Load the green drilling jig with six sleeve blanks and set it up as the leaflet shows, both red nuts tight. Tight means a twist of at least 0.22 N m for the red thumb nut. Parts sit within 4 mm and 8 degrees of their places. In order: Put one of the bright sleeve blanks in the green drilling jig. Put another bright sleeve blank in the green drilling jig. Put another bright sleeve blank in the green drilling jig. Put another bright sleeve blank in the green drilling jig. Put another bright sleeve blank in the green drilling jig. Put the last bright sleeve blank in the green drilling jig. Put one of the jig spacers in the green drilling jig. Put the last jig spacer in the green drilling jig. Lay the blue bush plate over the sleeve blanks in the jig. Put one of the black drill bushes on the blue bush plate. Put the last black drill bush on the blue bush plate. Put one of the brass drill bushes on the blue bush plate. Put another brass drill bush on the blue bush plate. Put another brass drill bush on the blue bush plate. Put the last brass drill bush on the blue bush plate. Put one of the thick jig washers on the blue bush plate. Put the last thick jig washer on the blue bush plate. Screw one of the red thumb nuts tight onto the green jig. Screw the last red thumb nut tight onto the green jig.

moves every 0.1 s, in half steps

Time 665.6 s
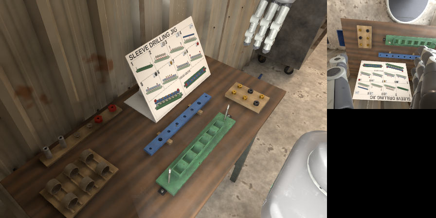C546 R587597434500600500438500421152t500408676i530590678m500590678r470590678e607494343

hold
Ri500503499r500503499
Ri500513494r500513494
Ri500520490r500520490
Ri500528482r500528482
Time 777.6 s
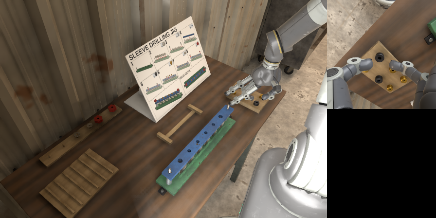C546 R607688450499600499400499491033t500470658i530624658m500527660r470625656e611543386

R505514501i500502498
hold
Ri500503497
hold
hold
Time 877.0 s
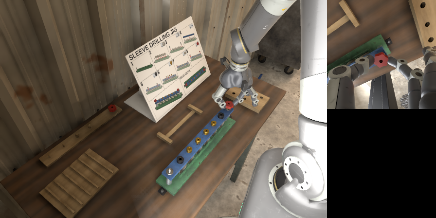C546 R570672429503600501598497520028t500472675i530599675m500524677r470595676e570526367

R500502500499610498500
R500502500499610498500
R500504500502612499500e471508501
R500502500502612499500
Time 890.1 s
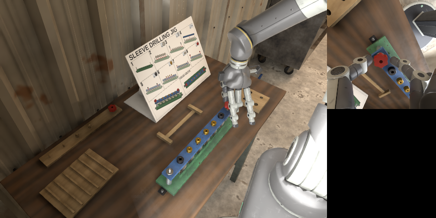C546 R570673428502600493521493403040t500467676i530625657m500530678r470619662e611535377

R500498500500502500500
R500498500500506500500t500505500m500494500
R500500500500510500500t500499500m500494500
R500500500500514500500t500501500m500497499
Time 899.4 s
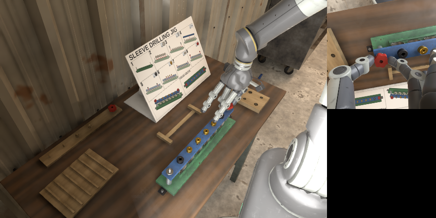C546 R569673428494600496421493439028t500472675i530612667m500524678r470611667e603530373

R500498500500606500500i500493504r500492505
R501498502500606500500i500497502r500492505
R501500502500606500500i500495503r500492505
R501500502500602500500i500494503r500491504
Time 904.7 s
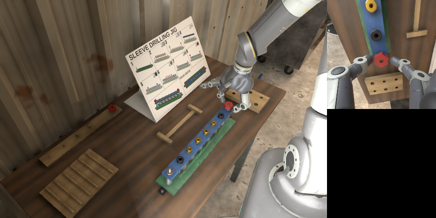C546 R569673428496600506438493578040t500467676i530625657m500531679r470622659e587525367

R500500500
hold
Rt500505500m500494499r500502498
R500500500498504501500
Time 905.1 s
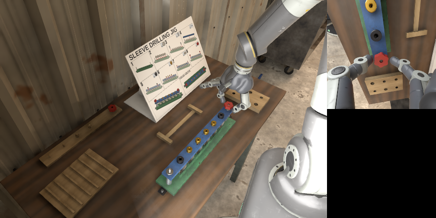C546 R569673429496600506438493578036t500469676i530625657m500529678r470622660e587525367

R500500500500506500500t500505500m500494500
R500500500500510500500t500501500m500495500
R500500500500516500500t500506498i500498502m500491497
R500500500500524500500t500515495i500493506m500477491r500499500
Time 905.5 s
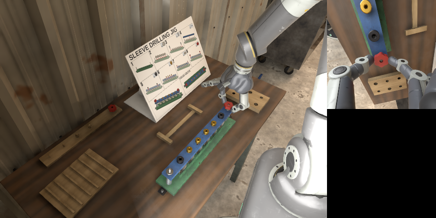C546 R569673429496600506447493584030t500471676i530624657m500525678r470621660e587525367

R499500498500536500500t500524491m500466484r500495504
R500500500500556500500t500525490i500493506m500465483r500493506
R500498500500574500500t500525490i500492506m500464483r500494505
R500498500502588499500i500492506r500495503
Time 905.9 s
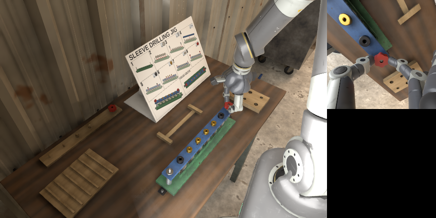C546 R569673428499600507493493599027t500473675i530615665m500524677r470612667e581524366

R500498500502596499500i500492506r500496503
R500498500502598499500i500492505r500498502
R500498500500598500500i500492505
R500498500500602500500i500495503
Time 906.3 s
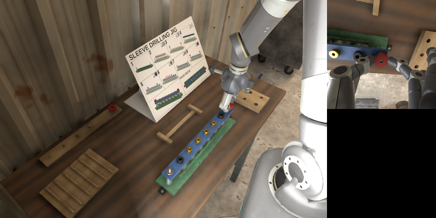C546 R569673428504600505564493576027t500473675i530606671m500524677r470608670e572525365

R500498500502608499500i500495503r500498501
R502498499501608497500i500495502r500496502e463508501
R503498501499608498500
R503498501500600500500i500497501r500496502
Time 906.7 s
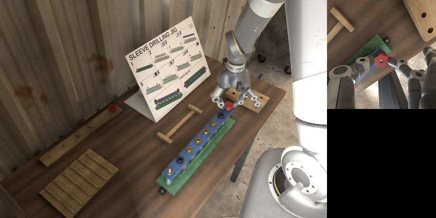C546 R569673428507600500600493504027t500473675i530600674m500524677r470604672e563527366

R502498499502586499500i500495502m500465484r500495502
R502498499501572497500
R502498499499560498500i500495502r500495502
R502498499500548500500r500495502
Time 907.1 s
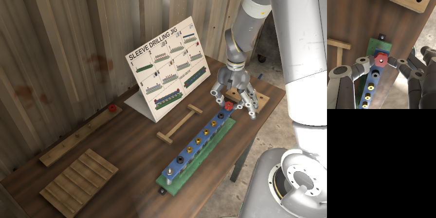C546 R569673428507600496590492457027t500473675i530596676m500523677r470599674e557529367

R503498498500536500500
R503498498500522500500
hold
hold
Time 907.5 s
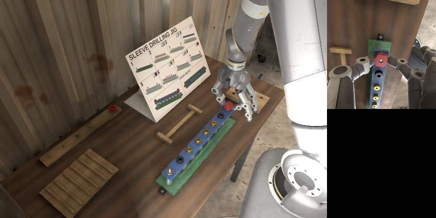C546 R569673428506600496582493443027t500473675i530595676m500524677r470595676e556530367

Rt500515495m500478492
Rt500503499m500496499
Rt500499500m500501500
Rt500498500m500502500
Rt500497500m500503500
Rt500495500i500506497m500507500r500505497
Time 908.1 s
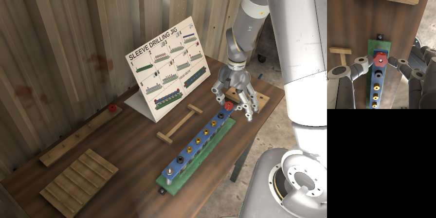C546 R570673428506600495581492442033t500469676i530595676m500526678r470595676e556530367

Rt500495500i500517491r500515492
Rt500495500i500520489r500517491
Rt500498500i500519488r500521487
Rt500501500i500514490r500516489
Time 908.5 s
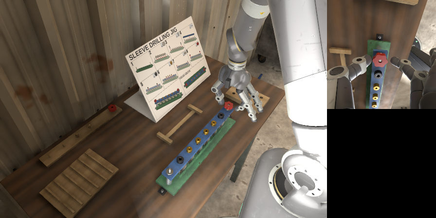C546 R570673428506600495581492442044t500465676i530611668m500532678r470610668e556530367

R497492499t500501500i500510492r500511491
R497474499i500507494
R492462498500492500500r500503497
R479464492500472500500
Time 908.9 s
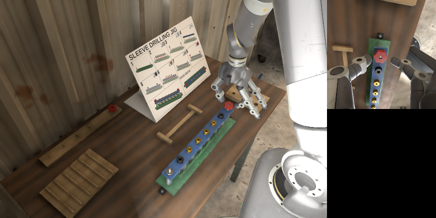C546 R569668428506600496583493444044t500465676i530623658m500532678r470620661e557527363

R464472487500454500500i500501499r500505496
R453482484498442501500r500505496
R449488484497436499500
R449494484497436499500r500501499
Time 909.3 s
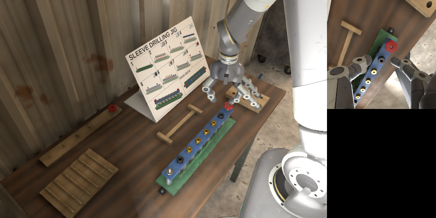C546 R561664425507600498597493477044t500465676i530624657m500532678r470624658e559524357

R448496482498436501500r500501499
R449498481498436501500
R449498481498434501500
R448498482498436501500
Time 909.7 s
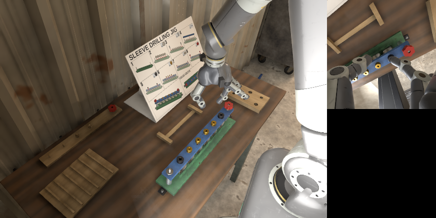C546 R548663420508600501594492534044t500465676i530624657m500532678r470623658e559522354

R448498482497436499500
R449498481497436499500e505496497
R448498482498436501500
R450498483498436501500
